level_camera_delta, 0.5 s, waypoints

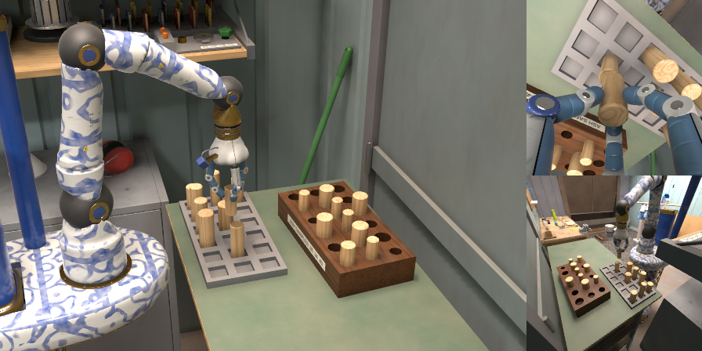R -82 795 1389, 0 100 0, -38 0 93, 22, tips 0 -20 146, 16 9 147, -17 10 146. Base. Camera 989, 0 48 88, 100 0 0

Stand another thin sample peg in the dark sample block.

R688535564500448501485t500510496i487493493m512492494
